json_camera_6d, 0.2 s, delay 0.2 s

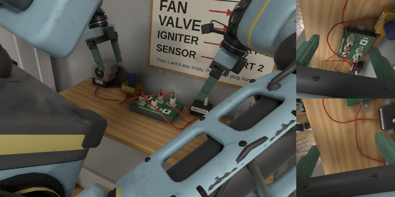R 166 -30 595, -33 74 59, 48 -41 78, 100. L -131 -124 745, 24 91 34, 47 -42 78, 90. Base. Camera 433, 5 -87 -49
{"right": {"position": [0.166, -0.030, 0.595], "rotation": [-0.817, -0.534, 0.219, 0.476, -0.409, 0.779], "gripper": 0.100}, "left": {"position": [-0.131, -0.124, 0.745], "rotation": [-0.846, 0.029, 0.533, 0.475, -0.416, 0.776], "gripper": 0.090}, "base": [0.000, 0.000, 0.000]}

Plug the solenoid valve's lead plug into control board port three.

{"right": {"position": [0.166, -0.030, 0.595], "rotation": [-0.817, -0.533, 0.220, 0.476, -0.408, 0.779], "gripper": 0.100}, "left": {"position": [-0.148, -0.125, 0.743], "rotation": [-0.849, 0.019, 0.528, 0.475, -0.412, 0.778], "gripper": 0.100}, "base": [0.000, 0.000, 0.000]}
